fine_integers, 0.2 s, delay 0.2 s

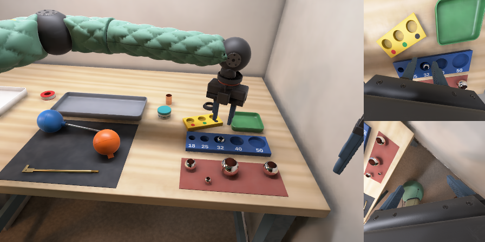R 704 -451 1106, 0 0 -100, 0 -100 0, 110. L 899 -79 932, 0 0 -100, 28 -96 0, 38. Camera 369 -365 1346, 61 53 -59, 67 -74 4
70376,-45137,110616,-31399,8,33,11000,89851,-7934,93231,-31102,-4373,-36,3800

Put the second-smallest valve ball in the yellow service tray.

70377,-45148,110611,-31394,0,44,11000,88032,-9439,92769,-31394,-18,-21,3800
